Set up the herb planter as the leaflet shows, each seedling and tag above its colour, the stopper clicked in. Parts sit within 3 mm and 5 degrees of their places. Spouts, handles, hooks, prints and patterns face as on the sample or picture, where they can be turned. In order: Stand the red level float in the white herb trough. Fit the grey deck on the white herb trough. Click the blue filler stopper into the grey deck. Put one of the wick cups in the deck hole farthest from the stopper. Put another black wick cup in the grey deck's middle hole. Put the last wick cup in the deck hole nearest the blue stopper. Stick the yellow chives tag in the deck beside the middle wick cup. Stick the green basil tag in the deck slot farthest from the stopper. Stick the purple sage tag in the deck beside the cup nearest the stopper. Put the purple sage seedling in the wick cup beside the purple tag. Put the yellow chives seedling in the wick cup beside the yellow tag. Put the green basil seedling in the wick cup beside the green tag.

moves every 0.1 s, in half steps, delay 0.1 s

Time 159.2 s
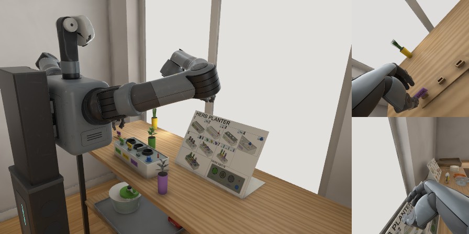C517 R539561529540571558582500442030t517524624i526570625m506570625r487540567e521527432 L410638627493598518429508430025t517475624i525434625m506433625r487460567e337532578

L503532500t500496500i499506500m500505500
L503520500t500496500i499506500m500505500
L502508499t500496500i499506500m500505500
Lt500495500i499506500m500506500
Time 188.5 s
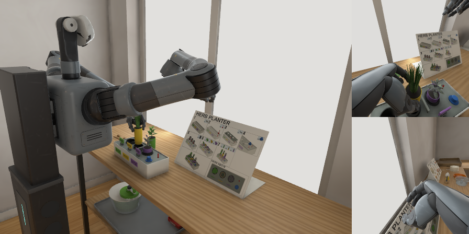C517 R539561529540571558582500442030t517524624i526570625m506570625r487540567e521527432 L454610553529582451418495443025t517484623i526430625m506455563r486457556e345529581

L503526500
L502536499501500502500
L500540500
L500540500
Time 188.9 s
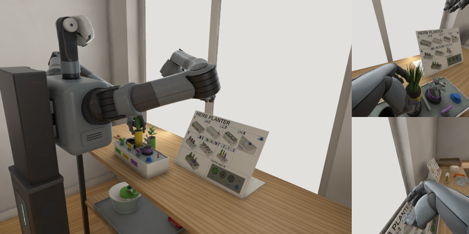C517 R539561529540571558582500442030t517524624i526570625m506570625r487540567e521527432 L454616553528583452418494443025t517484623i526430625m506455563r486457556e349531584

L500540500
L500540500
L500538500
L499532498
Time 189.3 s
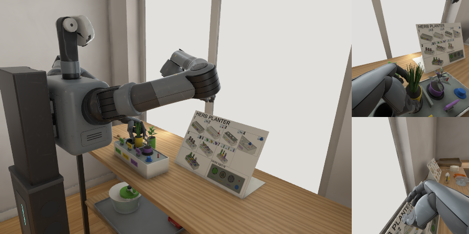C517 R539561529540571558582500442030t517524624i526570625m506570625r487540567e521527432 L455625553528583452418494443025t517484623i526430625m506455563r486457556e352537586

L498524501
L498516501
L500510500
hold
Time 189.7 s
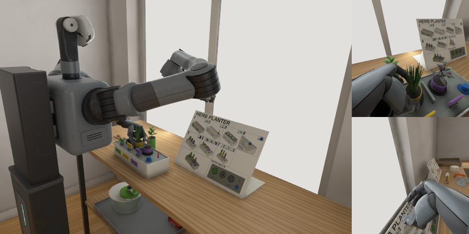C517 R539561529540571558582500442030t517524624i526570625m506570625r487540567e521527432 L454630553528583452418494443025t517484623i526430625m506455563r486457556e352540587

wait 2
Lt502491499i499509498
Lt501497500i500503500
Lt500501500i500499500
L500498500t500501500i500499500
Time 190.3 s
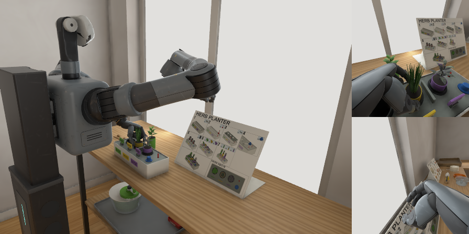C517 R539561529540571558582500442030t517524624i526570625m506570625r487540567e521527432 L454630553528583452418494443026t517485623i526429625m506455563r486457556e352540587

L500496500t500502500i500499500
L498492501t500502500i500498500
L495488507t500505500i501493500m500500502r500501502
L488484514t500510500i501487500m500501505r500501505e497470493
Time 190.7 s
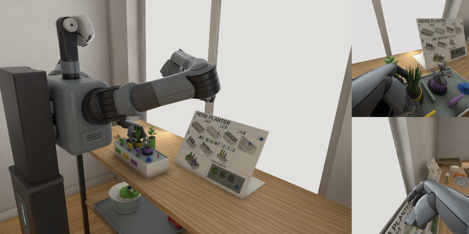C517 R539561529540571558582500442030t517524624i526570625m506570625r487540567e521527432 L454629554528583452418495443029t517487623i526427625m506455563r486457556e352539587

L483478524t500513500i501484500m500500506r500501505
L478472536500498500500t500508500m500500506r500501505
L471474549498490501500t500502500m500500506r500501505
L464480560498482501500m500501505r500501505
